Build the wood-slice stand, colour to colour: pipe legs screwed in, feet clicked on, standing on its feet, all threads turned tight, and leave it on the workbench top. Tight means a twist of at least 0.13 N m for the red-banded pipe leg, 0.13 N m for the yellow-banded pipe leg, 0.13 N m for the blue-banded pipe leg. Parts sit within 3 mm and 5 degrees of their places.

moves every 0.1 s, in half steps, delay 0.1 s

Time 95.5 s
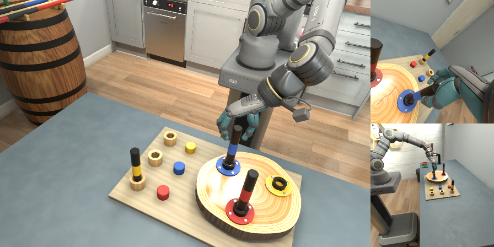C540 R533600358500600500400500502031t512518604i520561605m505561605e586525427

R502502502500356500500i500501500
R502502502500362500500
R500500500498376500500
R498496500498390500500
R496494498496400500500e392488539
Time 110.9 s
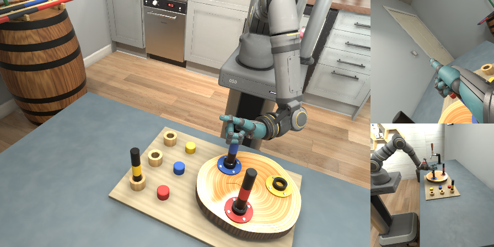C540 R529597346459500409409501541000t556579567i518531551m504531550e556535419

hold
Rt499501500i501503497m501504496
Ri500506513m500505515
Ri500521531m500521535
Rt497502500i501533534m500539540
R499502496t497502500i501532524m500534528
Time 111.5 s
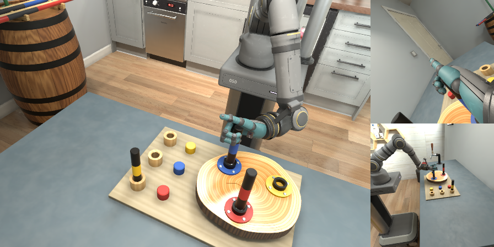C540 R529597347458501409409501542000t557579567i518540572m504539574e557535419

R499498496t497502500i501519509m500524511
R499482496t496502500i500509502
R499460496
R499430496i500502500
R499410496t499500500
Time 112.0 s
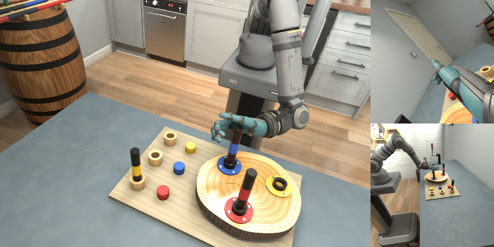C540 R529594347457500410410501543000t553581567i519567588m504570593e557534420

R498414498t501499500
R498430500500502500500
R498456502
hold
hold
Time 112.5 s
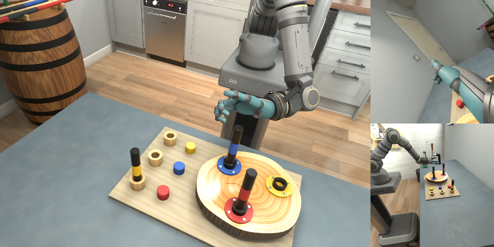C540 R529580346457500410410500543000t554580567i519568588m504570593e558525426

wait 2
Rt502498501i500501502
Rt510482512i500505510m500503503
Rt505456528i500513516m500508507
Rt482432536i500515514m501513510
Rt456430527i501512507m501513508
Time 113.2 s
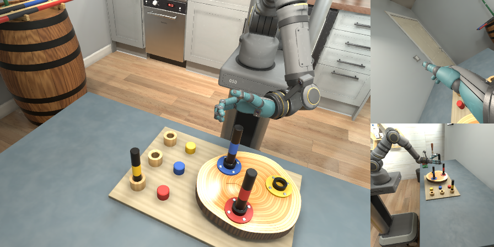C540 R529580346456500410410500544010t563555585i519578602m504576598e558525427

Rt456450512
Rt471470500i500504499m501506502
hold
Rt493493498i500502499
R497500496502498500500t495504500i500497500m500494500
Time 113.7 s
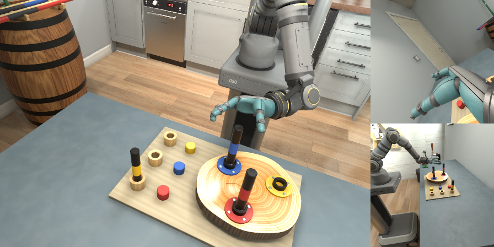C540 R529580346456500410410500544081t517491604i520587605m506589605e558525427

R492502485506494501500t497511501i500491500m500488500
R482502470512486501500t499511501i500490500m500488500
R470504448518476500500t500512500m500488500
R460506433524470501500t500510500i501493499m500490500
R455506424530464502500t500503500i501497500m500495500
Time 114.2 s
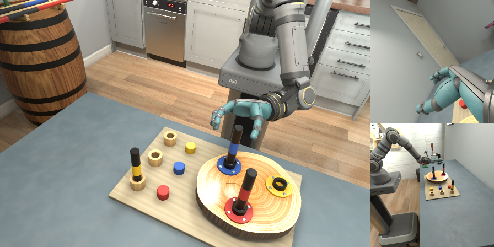C540 R527581341464506407407497536058t513504605i519575606m506574605e557525427

R453508424534462504500t500504500i500496500m500496500
R452508430535460506500t500501500i500499500m500499500
R454508436535462508500t500516499i499493500m500493499
R456506446535464510500t500501500i500498500m500499500
R459506455533466512500t500499500
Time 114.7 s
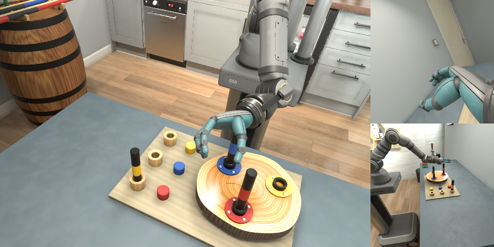C540 R519583326487526404401488510041t513514605i520568606m506567605e552525428

R464504467531470512500t500495500i500501500
R467506476529472512500
R466506482531472514500
R462508485532472516500
R459510491536470517500
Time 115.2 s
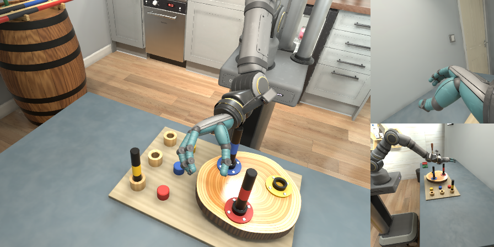C540 R512585320503546411403480486046t513510605i520569606m506568605e548526429

R456510499538470517500
R455512507538472519500
R454512512538472519500
R453514518540474519500
R450514526540474519500
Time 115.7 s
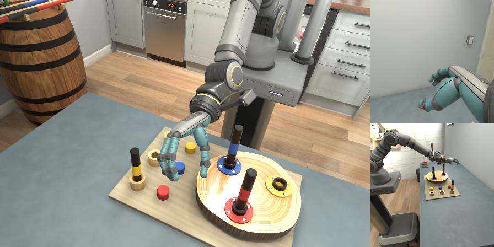C540 R504588320512568427411475462046t513510605i520569606m506568605e545527430

R450514532542476519500
R447512540542476519500
R446510546542478517500
R445510552544478518500
R445510558544480516500
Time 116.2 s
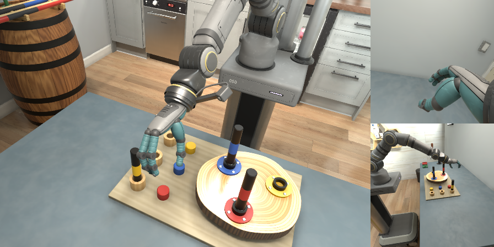C540 R494592328512587452423478441046t513510605i520569606m506569605e542528431

R442510563544480516500
R441510567544482516500
R441510571546482516500
R443510570546484516500
R448516564543486513500
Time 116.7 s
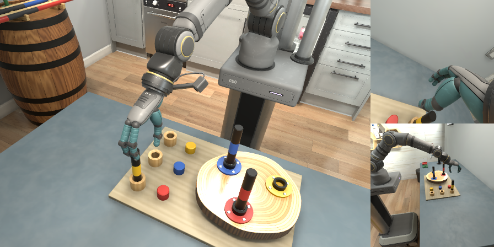C540 R482594342506598482434490426046t513510605i520569606m506569605e539529432

R460528547531490510500
R474538531519492506500
R488532515
hold
R500506502
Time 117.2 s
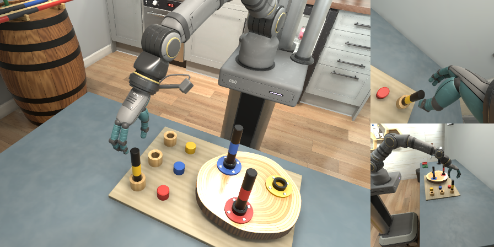C540 R476600350500600500439500421046t513510605i520569606m506569605e537532431

hold
hold
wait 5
R502516500t500504500i500496500m500496500
R504534499t500503500i500499500m500499500
R504554499t500509499i500496499m500496499
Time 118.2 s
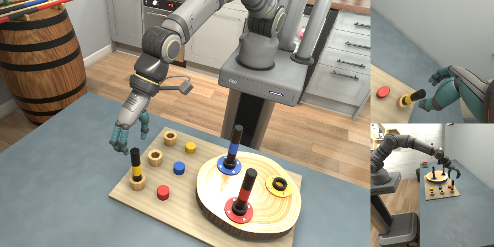C540 R476601350500600500439500421043t513512605i520567606m506567605e537532431

R502560498t500504500i500496500m500496500
R500556500t500508500i500491500m500491500
R500544500t500510500i500489500m500489500
R500526502t500503500i500495500m500496500
R500514502t500506499i500497499m500498499
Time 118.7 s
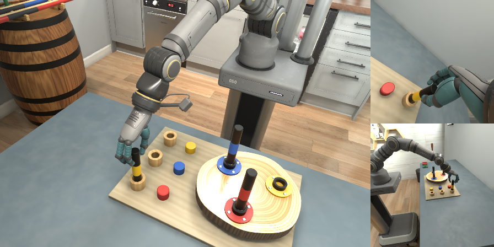C540 R476612350500600500439500421022t513523605i520557605m506557605e536535429

Rt499500500i500498500m500498500
Rt500503500i500495500m500496500
Rt500503500i500496500
Rt500502500i500500499m499500500
Rt500507498i500499499m500498499
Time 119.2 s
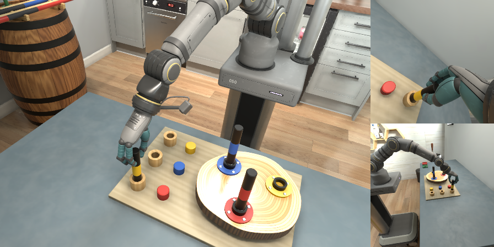C540 R476613350500600500439500421017t513524605i520553605m506555605e535536429

Rt501512496i499496499m500495498
Rt501513496i499495499m500494498
Rt501513496i499493498m500492497
hold
hold
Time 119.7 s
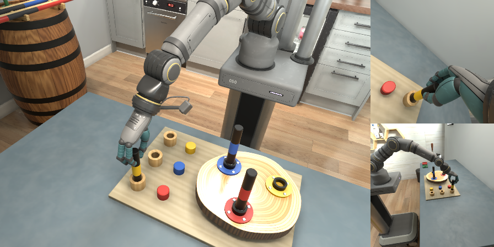C540 R476613350500600500439500421014t513527604i520552605m506555605e535536429

R500476500t500508498i500497499m499495498
R500452500
R504420499
R516402500
R547400496500498500500t500510497i499496499m500494498
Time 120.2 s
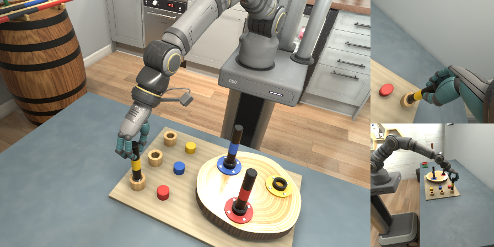C540 R476606350500600500439500421015t513526604i520552605m505555605e536534430

R581410494500492500500t500511497i499495499m500493498
R616438492502484500500t500513496m500493497
R636464491502474500500
R648484490502468500500i499494498m500492497
R653492489500464498500
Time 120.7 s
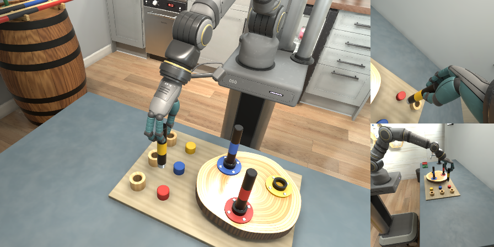C540 R495592349500600500446500416014t513527604i520552605m505554605e546522435

R655496489500464498500
R652496491500464498500
R653496489500464500500
R655496489500464500500
R653496489500464500500
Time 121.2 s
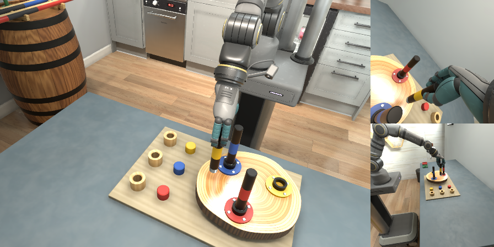C540 R526591347500600500469500405014t513527604i520551605m505554605e555515440

R653496489500464498500
R650496490500464498500
R642498489500466498500
R616510492500472500500
R583518494500480500500
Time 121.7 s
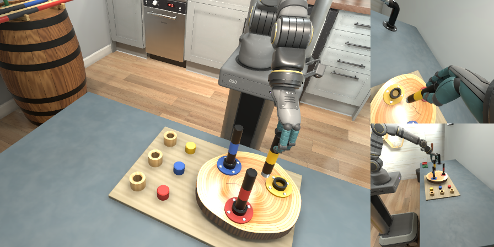C540 R556591345500600500493500400014t513527604i520551605m505554605e562512442

R547518498
R520512498
hold
hold
hold
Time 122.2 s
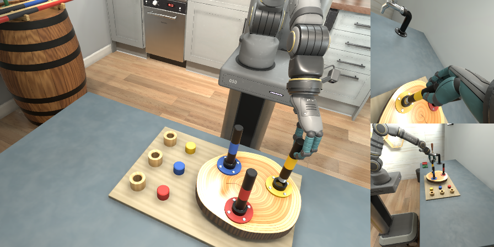C540 R564594344500600500499500400014t513527604i520551605m505554605e564512441

hold
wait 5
R498498502
hold
hold
hold
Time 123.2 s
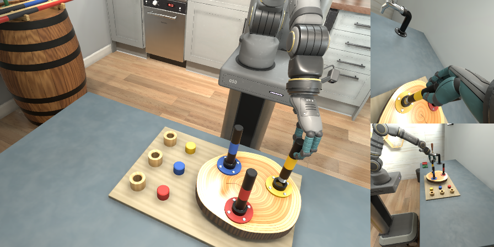C540 R564594344500600500499500400014t513527604i520551605m505554605e564512441

R498508502
R498520502
R496528501
R498528502
R498518502
R498510502
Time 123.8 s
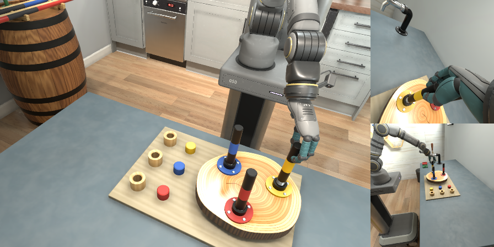C540 R564597344500600500499500400014t513527604i520551605m505554605e564513439

hold
hold
hold
R496504500502532500500
R496504500502564498500
R496504500502596500500e612510488
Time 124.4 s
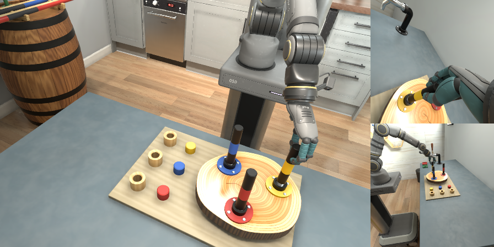C540 R564599344500600500497500400014t513526604i520551604m505554605e564513439

R494502499500614500500
R492500499500624502500
R492500501498628504500
R494500501500630504500
R494500501500630504500
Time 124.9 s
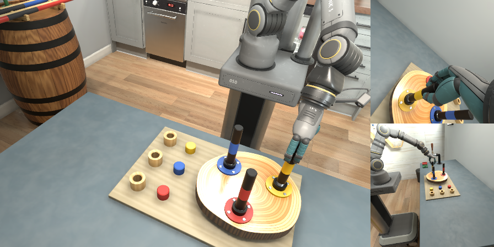C540 R564599344501600501431502427014t513526604i520551604m505554605e585518435

R494500503500630502500
R496500503500630502500
R496500503500624502500
R498500504500614500500
R498500504502600500500
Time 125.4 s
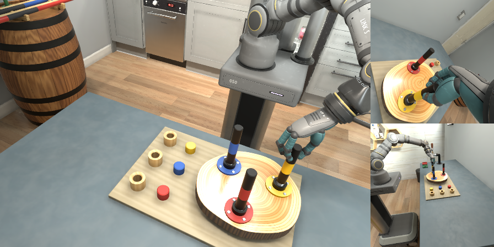C540 R563599344500600499400500507014t513526604i520550604m505553605e592535422

R499502506502570500500
R499502506502540500500
hold
hold
hold
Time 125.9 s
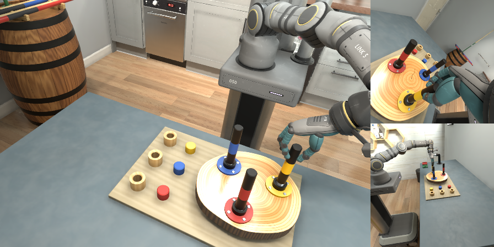C540 R563599344500600500414500550014t513526604i520550604m505554605e584552412

hold
Rt500508498i499497500m500496499
R500502504500496498500t500501500i500499500m500499500
R500500502500474498500t500499500i500501500m500501500
R500502504500446500500t500499500i500502500m500502500
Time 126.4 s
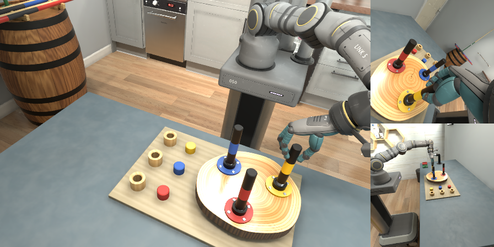C540 R563599344500600500413500550015t513524605i520551605m505554605e584552412

R501500504500422500500t500498500i500503500m500503500
R501500506500398500500t500498500i500503500m500503500
R499498506500378500500t499492500i500508500m500507500
R499498506500364500500t499493500
R501500504500356500500t500495500i500506500
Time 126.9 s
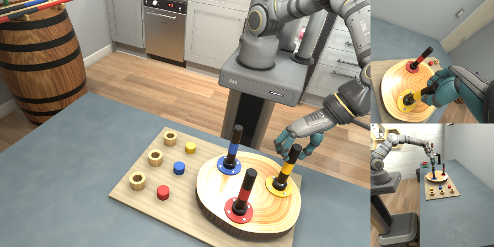C540 R563599344500600500400500492027t513520605i520557605m505560605e593534423

R501502504500354500500t500498500
R502504502500354498500i500502500
R500502502498364498500
R500498502498376500500
R498496500498386500500
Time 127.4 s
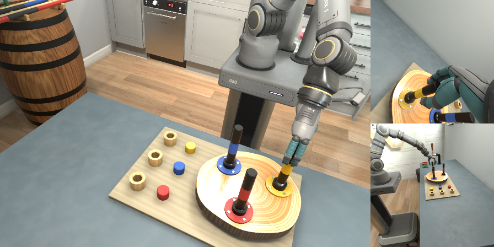C540 R564600345501600502451502413034t513516605i520562605m505563605e582516437

R496496500498392500500
R494496497498394498500
R496494498498390498500e361530497
R497492496499380496500
R499492496499368494500
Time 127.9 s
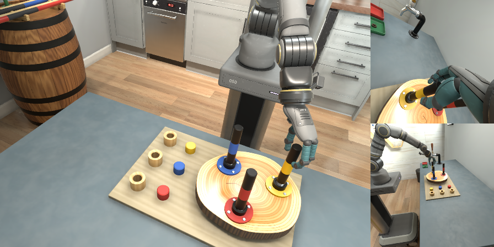C540 R564600345498600502525502403034t513516605i520562605m505563605e557515439

R497492496499358494500
R494494497499354494500t500506500i500497500m500496500
R494496499499354494500i500491500m500490500
R494500501500372496500t500506500i500490500m500490500
R494502503500414498500t500505500i500496500m500495500
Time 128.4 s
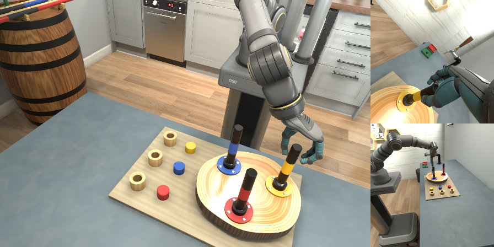C540 R564599344499600500594501466024t513521605i520557605m505557605e538533429

R496502503502456498500t500501500i500498500
Rt500504499m500499499
Rt501509497i499497499m500496498
R500500500500500500500t501510497i499497499
R500498500500516500500t500508498
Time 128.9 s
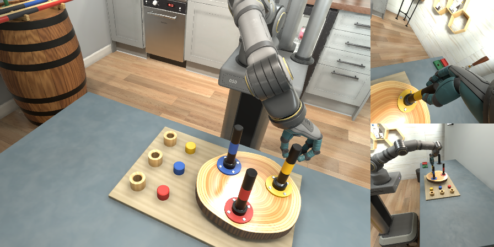C540 R563599345500600500600500493016t513525604i520553605m505553605e540544421

R500498500500558500500t500508498i500497499m500495498
R500498500500600500500
R500498502500630500500t500509498m500495499
R500498502500642500500
R500500502500646500500t501511497i499497499
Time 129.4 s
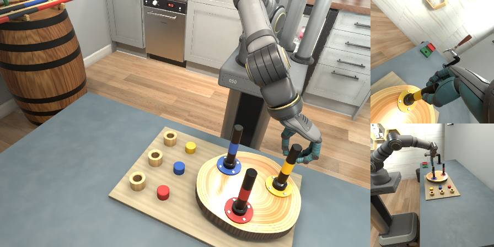C540 R563599345500600501584501445015t513524604i520552604m505553605e538533429

R500502502500642500500t502512496i499496499m500494497
R498502502498632502500t502513496m500493497
R498500502498620500500m500492497
R498498502498612500500i499495499e638470505
R498498502498608500500
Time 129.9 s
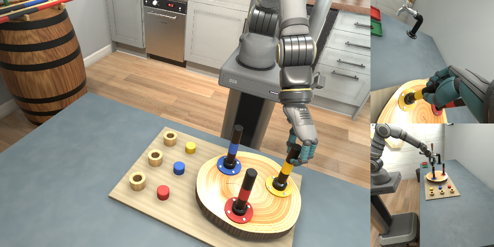C540 R563599345500600501507501400014t513526604i520552605m506554605e557515438

R498498502500610502500e624506491
R498498502500618502500
R498498500500630504500
R498498500500640504500
R498496502501646506500
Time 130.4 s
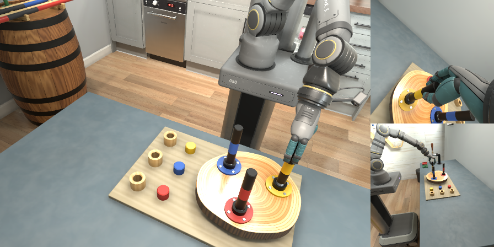C540 R563599345502600500433502426014t514527604i520553605m506554605e581516437

R498498502501646504500
R498498502502646502500
R500498502500634502500
R500498502500622502500
R500498502502602500500
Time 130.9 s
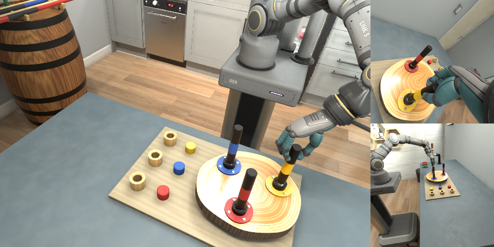C540 R563599344500600500401500515014t514525604i520552605m506552605e591534422

R500498504502570500500
hold
hold
Rt500508498i499497499m499495498
Rt499509498i499496499m499494498
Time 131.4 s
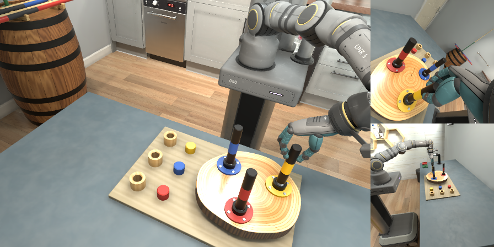C540 R563599344500600500414500551015t514525604i520552605m506552605e584551412

Rt499510497
Rt500505499i500498500m500497499
Rt500500499i501500500m501500500
R500498502500480498500t500499500i500501500m501501500
R500498502500450498500t500499500i500502500m500502500
R500498502500418500500t500498500i499503500m500503500
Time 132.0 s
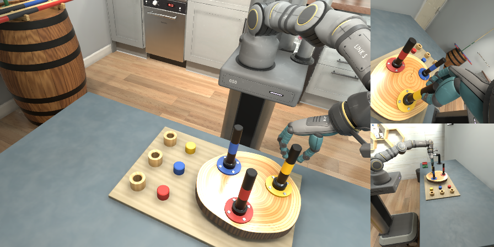C540 R563599344500600500413500550017t514523604i521553605m506553605e584550412

R500498502498392500500t500497500i500504500m500504500
R500498504500374500500t499493500i500507500m500508500
R500498504500362500500
R500500504500356500500t499496500
R500502502500354500500i500502500
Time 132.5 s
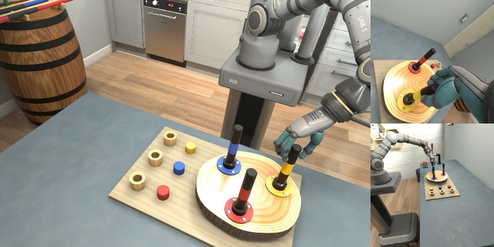C540 R563599344500600500402500482030t514518604i520560605m506561605e592528427

R500502502500354498500
R500502502498364498500
R500500502498378498500
R498498500498388500500
R496496500498394500500
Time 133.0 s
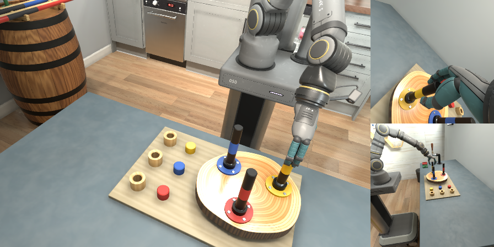C540 R564600345501600502458502409033t513516604i520562605m506563605e577514438

R494496497498394500500
R496494498498390498500
R496494498499378496500e352558488
R497490496499366494500
R495490495499358494500
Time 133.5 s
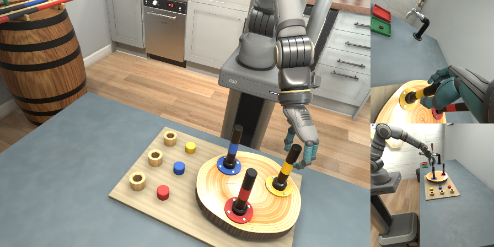C540 R564600345497600502532502405033t513516604i520562605m506563605e551517438

R494492497499354494500t499504500i500495500m500495500
R494496499501354494500t499510500m500489500
R494500501500372496500t500507500i500495500m500494500
R496502501500414496500t500504500i500494500m500494500
R498502502500456498500t500498500i500494500
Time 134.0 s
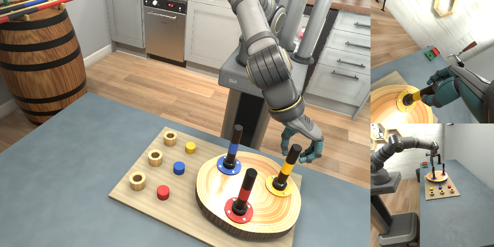C540 R563599344499600500597501474022t513522605i520557605m506555606e537539426

Rt500502499i499499499m500498499
R500500502t500508498i499499499m500497498
Rt501511498i499499499m500496498
R500500502500516500500t500507499i500499500m500497499
R500498500500558500500t500507499i500498500m500495499
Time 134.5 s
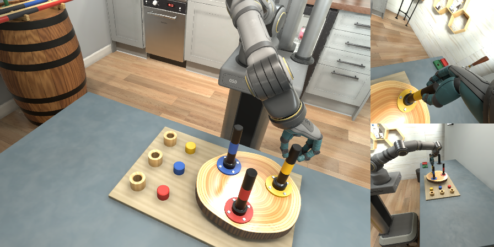C540 R563599345500600500600500493016t513524604i520553605m506553605e539544421

R500498502500600500500t501509497i500497499m499495498
R500500502500630500500
R500500504500642500500t501511497i500497499m499494498
R500502504500646500500t502512497i499496499
R500502504500642500500t502514497m500493498
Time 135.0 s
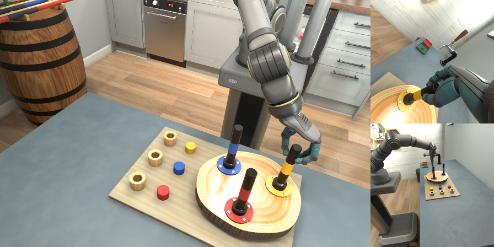C540 R563599344499600500578501437015t512524604i520552604m505552605e538529433

R500502502498630500500t503514496i499495499m500492497
R498500502498620500500m500491497
R498500502498612500500e639470503
R500500502500610500500i499494498
R500500502500610500500
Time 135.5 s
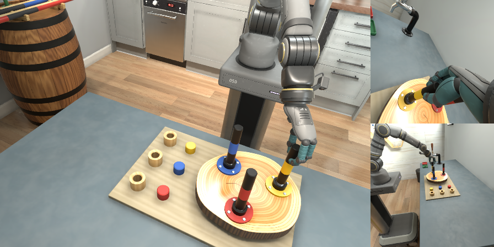C540 R563600345500600501500501400014t512526604i520553605m505553605e562514439

R500498502500620502500
R498498500500630502500
R498498500500640504500
R498498500500644504500e570574436
R500498500501646504500
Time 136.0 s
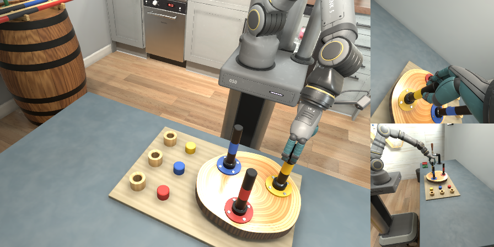C540 R563599345502600501426502433014t514526604i520553605m505552605e584518435

R500498502501646504500
R500498502502636502500
R500498502500622502500
R500498502500604500500
R500498502500570500500
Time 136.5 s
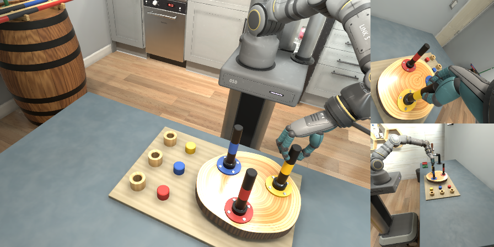C540 R563599344500600500401500515014t514525604i520552605m505551605e589538419

Rt499513496i499494498m500493497
hold
Rt499511497i499495499m500494497
R500498502t499509498i499496499m500495498
Ri499495499m500494498
